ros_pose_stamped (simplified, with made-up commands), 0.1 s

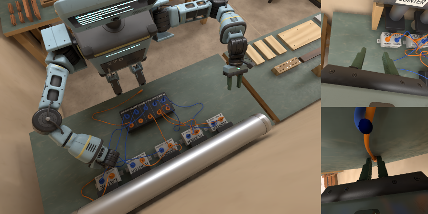R 472 -397 15, -46 -64 -62, 81 -58 0, 15. L 524 464 199, 61 -11 -79, -18 -98 0, 44. Base. Camera 725 -94 935, -34 19 -92, 45 89 2
right_pose: {position: {x: 0.4719, y: -0.3975, z: 0.0153}, orientation: {x: 0.801, y: 0.411, z: -0.387, w: 0.199}}
right_gripper: {position: 0.0153}
left_pose: {position: {x: 0.5244, y: 0.4637, z: 0.1995}, orientation: {x: 0.941, y: -0.085, z: 0.325, w: 0.028}}
left_gripper: {position: 0.0441}
base: {forward: 0.0000, left: 0.0000, turn_left: 0.000}

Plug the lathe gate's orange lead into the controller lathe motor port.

right_pose: {position: {x: 0.4735, y: -0.3990, z: 0.0123}, orientation: {x: 0.803, y: 0.411, z: -0.383, w: 0.201}}
right_gripper: {position: 0.0000}
left_pose: {position: {x: 0.5253, y: 0.4631, z: 0.1994}, orientation: {x: 0.941, y: -0.085, z: 0.325, w: 0.028}}
base: {forward: 0.0001, left: 0.0000, turn_left: 0.000}
